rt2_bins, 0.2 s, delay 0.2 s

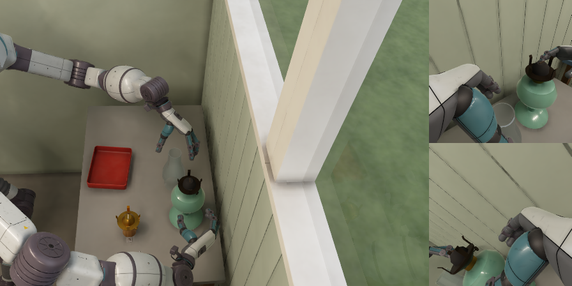R 831 -220 918, -21 96 -20, 98 21 0, 80, tips 22 8 153, 30 108 155, 6 108 154. L 759 47 950, -10 -44 -89, -97 23 0, 112, tips 21 8 153, 30 -124 155, 5 -124 155. Base. Camera 716 -1026 2292, 11 64 -76, 99 -5 10

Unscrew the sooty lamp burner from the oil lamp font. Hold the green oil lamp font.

0 128 128 128 128 128 128 83 128 128 128 128 128 128 128 128 128 135 104 147 143 121 110 15 128 128 128 128 128 128 128 128 128 128 128 128
